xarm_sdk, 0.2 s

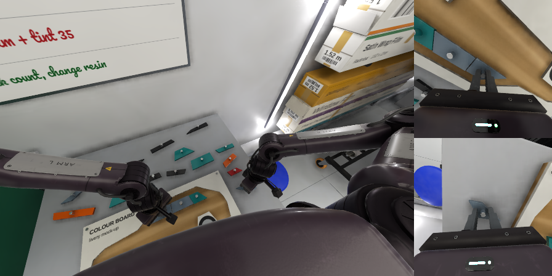R 276 -261 10, 0 0 -100, -44 90 0, 24. L 280 119 23, 0 0 -100, -62 79 0, 11. Base. Camera 126 -22 645, 58 -17 -79, -28 -96 0
right.set_servo_cartesian([275.5, -261.2, 9.8, -180.0, -0.3, -153.9])
right.set_gripper_position(182)
left.set_servo_cartesian([279.7, 118.8, 22.8, 180.0, 0.0, -142.0])
left.set_gripper_position(82)
base.move(0.0, 0.0, 0.0)

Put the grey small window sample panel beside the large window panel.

right.set_servo_cartesian([275.8, -260.7, 10.2, -180.0, -0.3, -154.4])
right.set_gripper_position(0)
left.set_servo_cartesian([279.8, 118.6, 22.6, 180.0, 0.0, -142.0])
left.set_gripper_position(183)
base.move(-0.1, 0.1, 0.0)
